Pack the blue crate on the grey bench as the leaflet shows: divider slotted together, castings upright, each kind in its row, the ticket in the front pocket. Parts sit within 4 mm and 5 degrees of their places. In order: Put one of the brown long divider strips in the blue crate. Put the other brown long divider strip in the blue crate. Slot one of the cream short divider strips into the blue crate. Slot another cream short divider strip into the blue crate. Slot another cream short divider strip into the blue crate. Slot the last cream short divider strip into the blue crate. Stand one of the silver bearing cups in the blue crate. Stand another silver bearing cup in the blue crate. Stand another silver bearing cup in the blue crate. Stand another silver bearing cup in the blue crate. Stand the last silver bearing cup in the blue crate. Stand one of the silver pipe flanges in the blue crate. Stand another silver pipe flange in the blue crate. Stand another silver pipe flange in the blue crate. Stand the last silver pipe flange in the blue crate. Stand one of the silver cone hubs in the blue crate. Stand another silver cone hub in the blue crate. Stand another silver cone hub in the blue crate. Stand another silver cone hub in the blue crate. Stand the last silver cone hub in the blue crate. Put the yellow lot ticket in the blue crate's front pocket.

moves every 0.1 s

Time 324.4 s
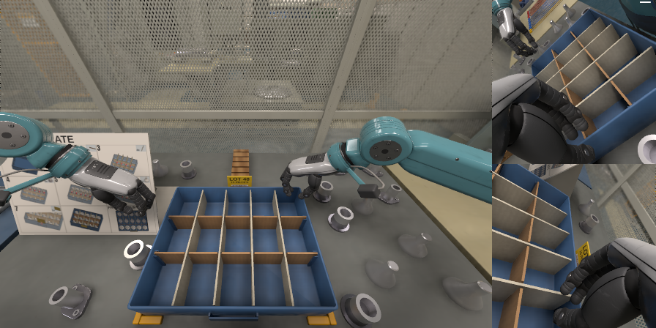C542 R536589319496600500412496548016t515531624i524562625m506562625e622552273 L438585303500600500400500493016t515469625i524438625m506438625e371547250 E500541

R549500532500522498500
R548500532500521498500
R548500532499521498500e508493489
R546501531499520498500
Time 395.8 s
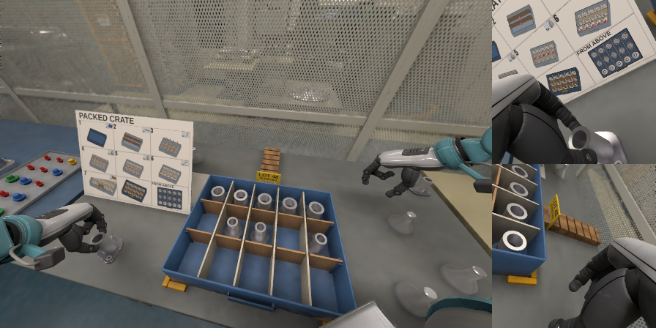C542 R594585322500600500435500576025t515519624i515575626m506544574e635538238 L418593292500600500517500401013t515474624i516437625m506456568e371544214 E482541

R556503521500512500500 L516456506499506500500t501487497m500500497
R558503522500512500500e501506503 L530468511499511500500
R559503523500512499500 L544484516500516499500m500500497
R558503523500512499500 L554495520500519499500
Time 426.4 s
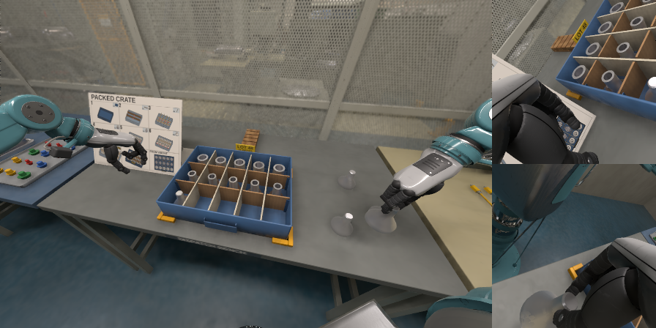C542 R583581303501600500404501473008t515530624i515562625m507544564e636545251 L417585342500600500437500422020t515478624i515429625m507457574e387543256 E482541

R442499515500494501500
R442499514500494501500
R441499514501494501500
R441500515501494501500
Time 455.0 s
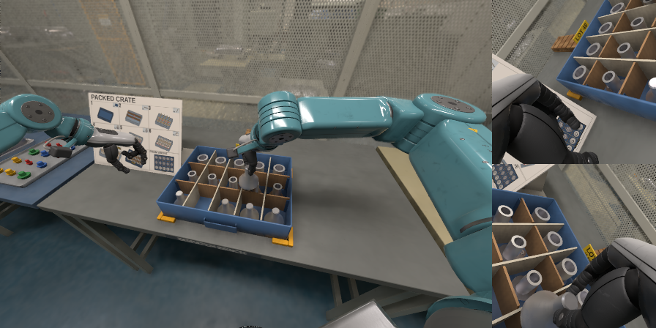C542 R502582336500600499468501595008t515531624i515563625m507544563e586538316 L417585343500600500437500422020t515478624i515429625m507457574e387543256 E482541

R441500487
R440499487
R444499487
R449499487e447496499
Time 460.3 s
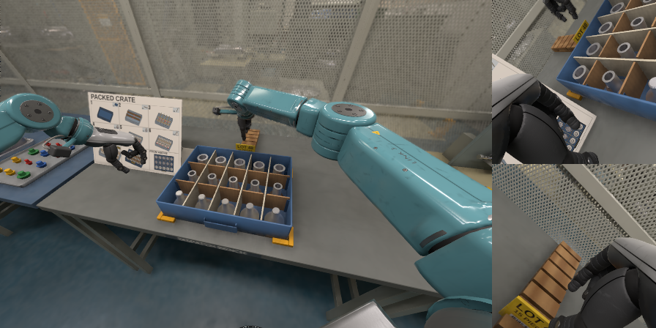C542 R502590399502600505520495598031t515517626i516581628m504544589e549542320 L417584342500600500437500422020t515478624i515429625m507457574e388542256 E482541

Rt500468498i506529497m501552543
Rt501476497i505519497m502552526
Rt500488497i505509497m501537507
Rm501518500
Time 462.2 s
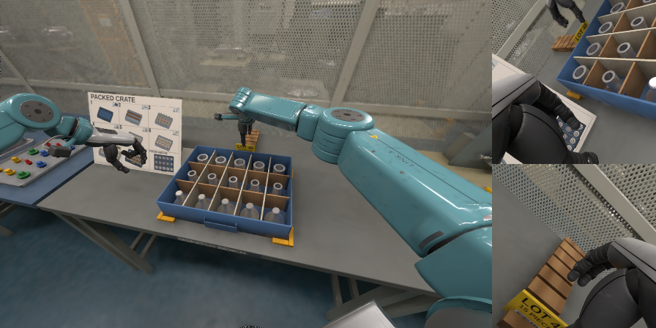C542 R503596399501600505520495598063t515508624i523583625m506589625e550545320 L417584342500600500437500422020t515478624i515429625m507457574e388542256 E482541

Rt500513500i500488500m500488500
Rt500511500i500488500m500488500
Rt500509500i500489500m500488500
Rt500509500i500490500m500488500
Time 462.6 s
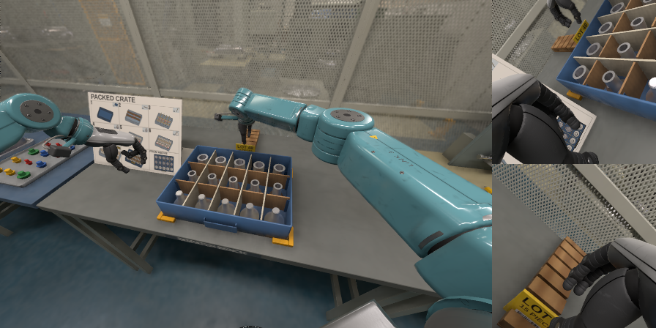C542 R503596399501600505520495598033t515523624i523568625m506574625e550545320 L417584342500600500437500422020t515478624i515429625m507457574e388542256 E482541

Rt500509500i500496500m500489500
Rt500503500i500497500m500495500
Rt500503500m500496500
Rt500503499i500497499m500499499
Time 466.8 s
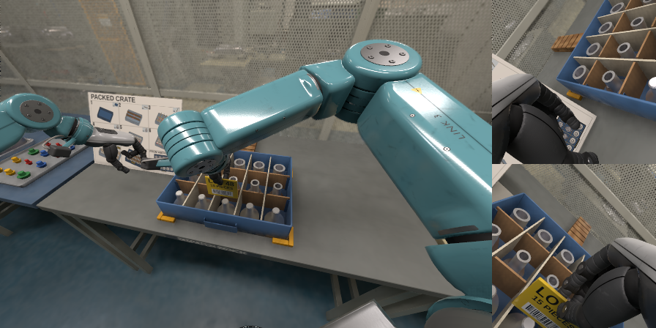C542 R486580321501600506520494598000t515539624i525552625m505552625e548519316 L417584342500600500437500422020t515478624i515429625m507457574e388543256 E482541

R492505464e476482488
R496508478e483492492
R498506490e491500497
R499503497e497500499
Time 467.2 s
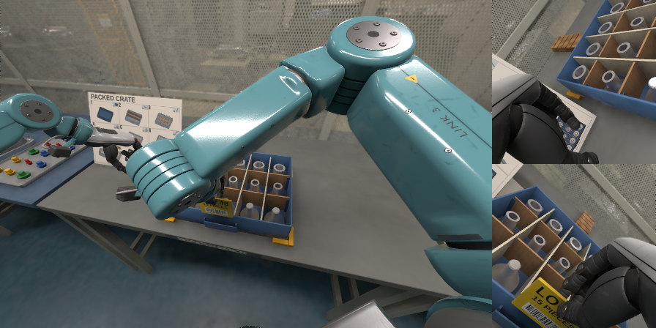C542 R484582310501600506520494598000t515539624i525552625m505552625e540514313 L417584342500600500437500422020t515478624i515429625m507457574e388543256 E482541

Re500500500
hold
R500501500
R499506500501501496500
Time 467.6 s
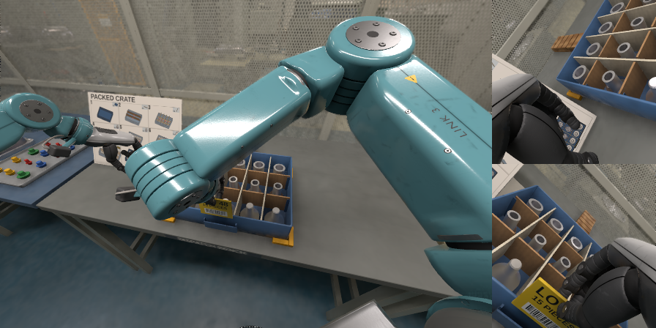C542 R483582310501600505520495598000t515539624i525552625m505552625e540514313 L417584342500600500437500422020t515478624i515429625m507457574e388543256 E482541

R499512499504501492500
R498517500505500491500
R497519502505500492500
R498518502504500494500i496490496
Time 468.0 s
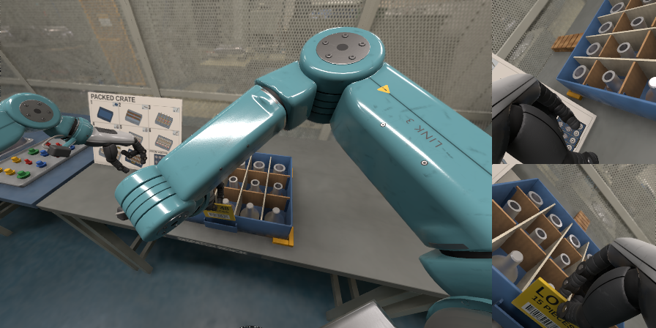C542 R483589310513599511520486597000t515539624i525552625m505552625e531518311 L417584342500600500437500422020t515478624i515429625m507457574e388543256 E482541

R498514501e491513501
R497509501501500501500e498513503
R497505501501500503500e500510503
R501504500503499506500e505501503
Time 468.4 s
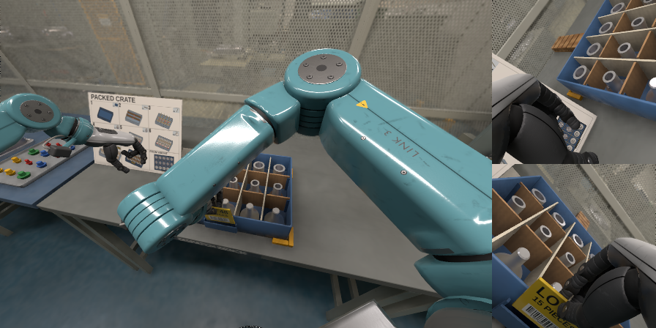C542 R482593311513598514520484597000t515539623i522552625m505552625e529523312 L417585343500600500437500422020t515478624i515429625m507457574e388543256 E482541

R506506499504499509500e509499504
R507507499503500508500e507500503
R506509499502500504500
R503508500500500501500
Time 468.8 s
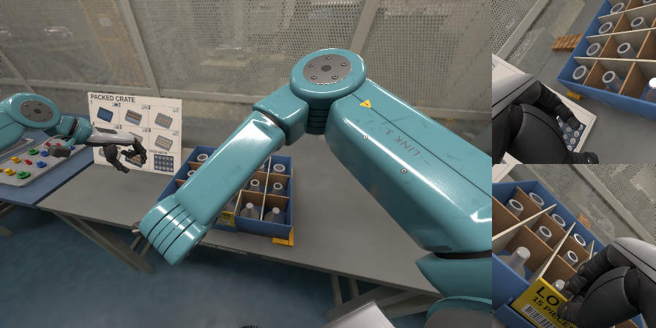C542 R484596310503598518521481596000t515539623i522552625m505552625e531523313 L417584342500600500437500422020t515478624i515429625m507457574e387543256 E482541

R501507501
R502507503496500500500
R501502506494500501500
R501500505496500501500
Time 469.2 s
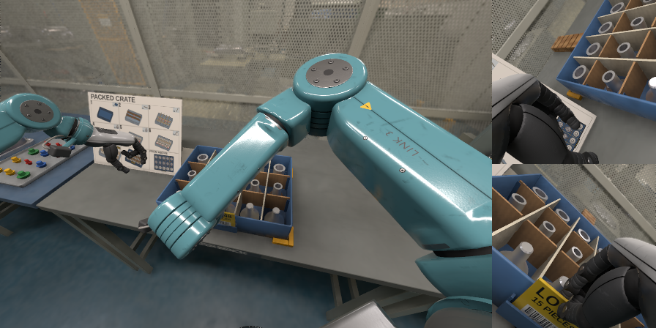C542 R484598311502599513521487597000t515538624i522552625m505552625e534524314 L417584342500600500437500422020t515478624i515429625m507457574e388543256 E482541

hold
Rt501519493
hold
Rt501500500i500504501m500504500
Ri500505501m501505500
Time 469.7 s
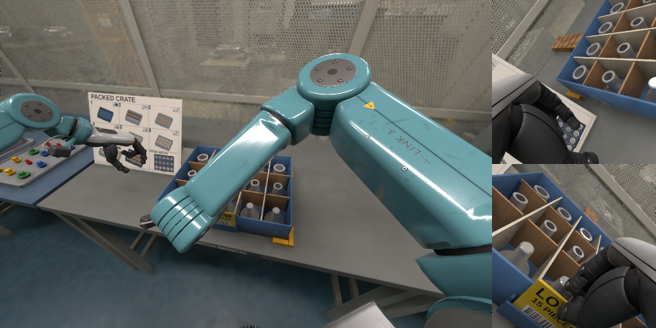C542 R484598312502599512521488597000t514537624i522552625m505552625e535524315 L417584342500600500437500422020t515478624i515429625m507457574e388543256 E482541

Rt500501500i499505501m501505500
Ri500505501m501505500
Ri501505500m500506500
Ri501505500
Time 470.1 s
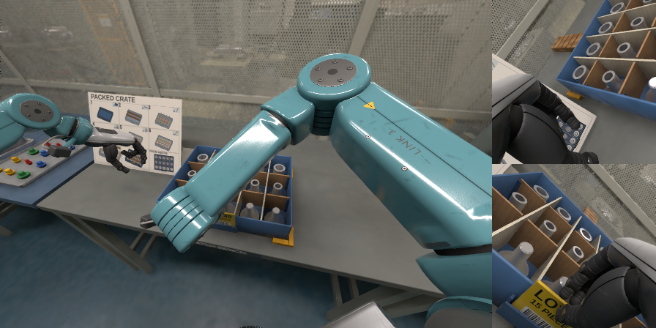C542 R484598312502599512521488597009t514535625i522559626m506559624e535524315 L417584342500600500437500422020t515478624i515429625m507457574e388543256 E482541

Ri501505500
Ri500502500
hold
hold
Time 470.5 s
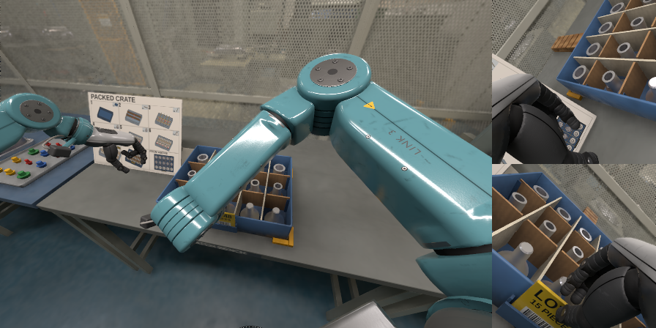C542 R484598312502599512521488597012t514535625i523562626m506562625e535524315 L417584342500600500437500422020t515478624i515429625m507457574e388543256 E482541

R500505501
R500510500
R500512500
R500511501
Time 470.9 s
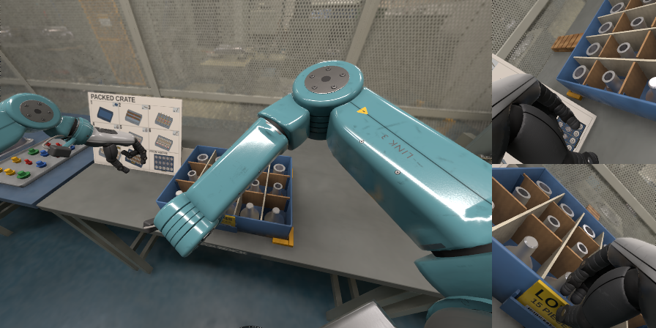C542 R484602312502599512521488597012t514535625i522562626m506562625e534526315 L417584342500600500437500422020t515478624i515429625m507457574e388543256 E482541

R500506501
hold
hold
Rt502492499i501503499m501503500
Rt502489499i501505499m501505501
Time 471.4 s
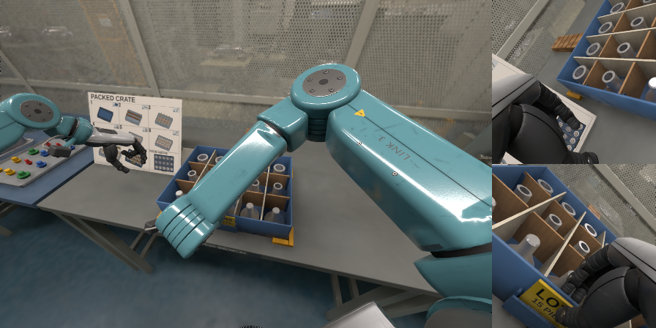C542 R484603312502599512521488597016t515532624i523563626m506564625e534527315 L417584342500600500437500422020t515478624i515429625m507457574e388543256 E482541

Rt502488500
Rt500495500
Rt499500500
hold
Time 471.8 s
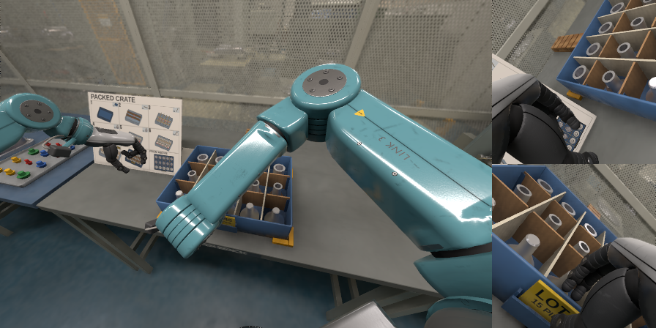C542 R484603312502599512521488597027t515525624i523567625m507567625e534528315 L417584342500600500437500422020t515478624i515429625m507457574e388543256 E482541

hold
R500497500
R500486500
R501473500
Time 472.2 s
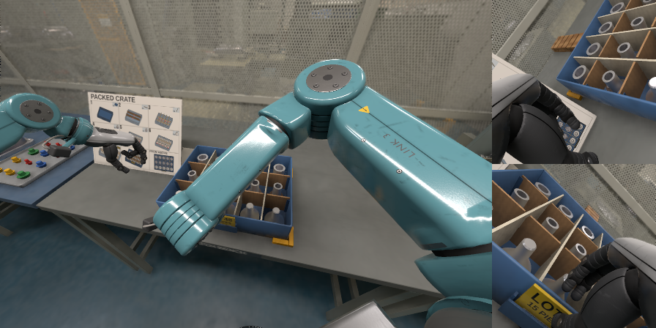C542 R484599312502599512521488597026t515526624i523567625m507567625e534526315 L417584342500600500437500422020t515478624i515429625m507457574e388543256 E482541

R508467503499500500500
R518468507498499500500e528477501
R533478514498498500500e544480504
R546489519498497500500e559489506
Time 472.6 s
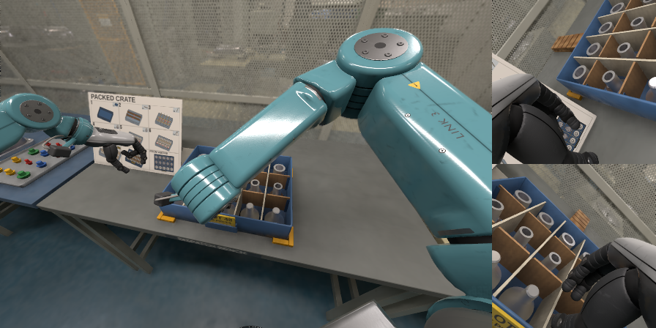C542 R495588316502599510519490598026t515526624i523567625m507567625e547517316 L417584342500600500437500422020t515478624i515429625m507457574e388543256 E482541

R554495522497497500500e569497503
R555496523497497500500e572499496
R555498523497497500500e575503489
R554497523497498500500e575507482
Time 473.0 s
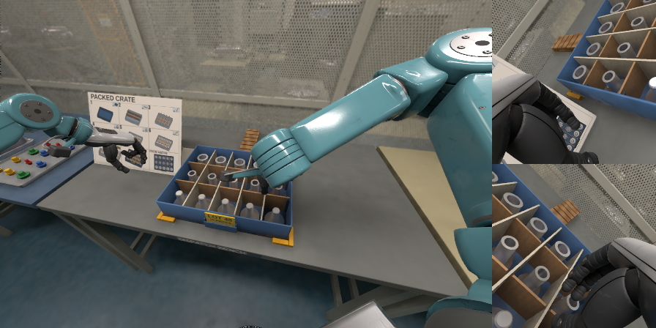C542 R516586325501600506515494599026t515526624i523567625m507567625e579517314 L417584342500600500437500422020t515478624i515429625m507457574e388543256 E482541

R555497522497498500500e573511474
R555497522497497500500
R552497522498497500500
R549497520498498500500
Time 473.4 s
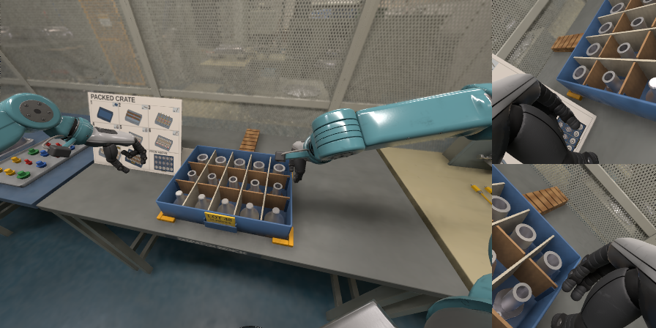C542 R541585335500600502510498599026t515526624i523567625m507567625e608524301 L417584342500600500437500422020t515478624i515429625m507457574e387543256 E482541

R541498517498498500500
R532499513
R517499507
R505499503500500500500
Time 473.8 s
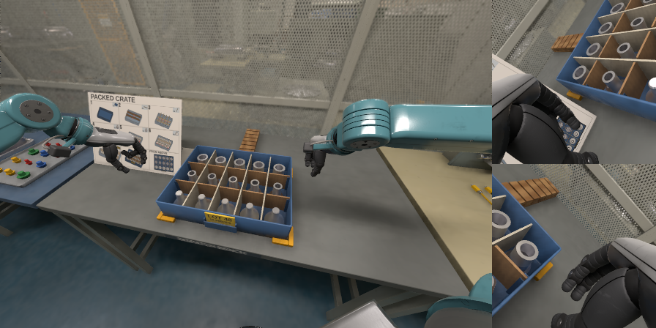C542 R553584339500600500508500600026t515526624i523567625m507567625e620531290 L417584342500600500437500422020t515478624i515429625m507457574e387543256 E482541

hold
R500500500
hold
hold
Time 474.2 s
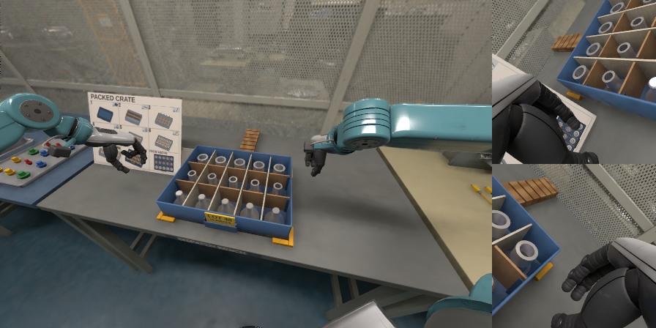C542 R553584340500600500508500600026t515526624i523567625m507567625e620531290 L417584342500600500437500422020t515478624i515429625m507457574e387543256 E482541

hold
hold
hold
hold
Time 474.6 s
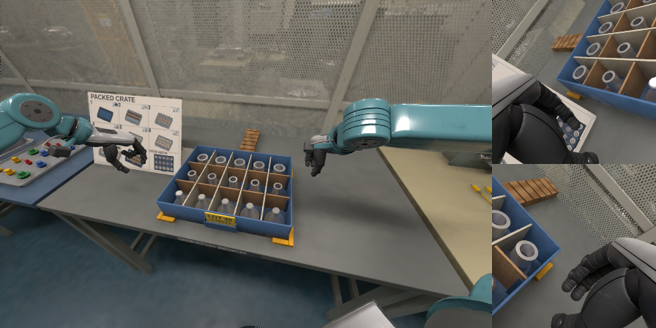C542 R553584340500600500509500600026t515526624i523567625m507567625e620531290 L417584342500600500437500422020t515478624i515429625m507457574e388543256 E482541

done
